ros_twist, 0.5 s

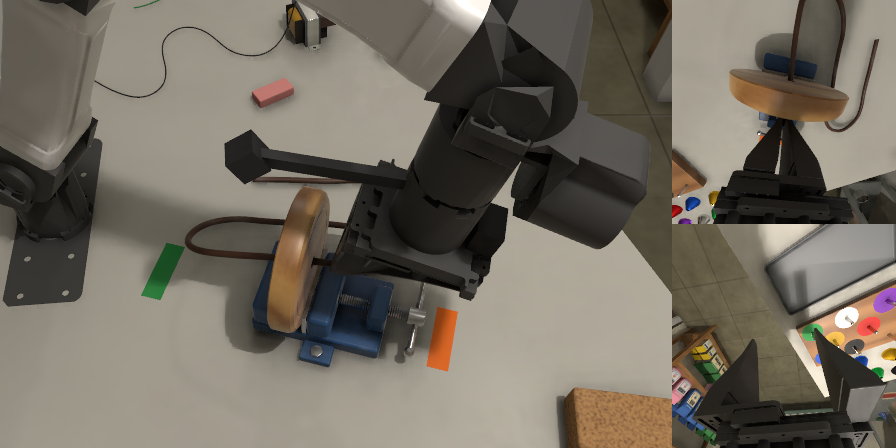R 398 -295 121, -3 -1 -100, 1 100 -1, 75. L 325 171 84, -18 6 -98, 34 94 -1, 4. Camera 279 -111 538, 8 57 -82, 99 -10 3

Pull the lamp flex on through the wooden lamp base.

right_twist: {linear: {x: 0.000, y: 0.000, z: 0.000}, angular: {x: 0.00, y: 0.00, z: 0.00}}
right_gripper: {position: 0.075}
left_twist: {linear: {x: 0.085, y: -0.036, z: 0.004}, angular: {x: -0.04, y: -0.11, z: -0.01}}
left_gripper: {position: 0.000}
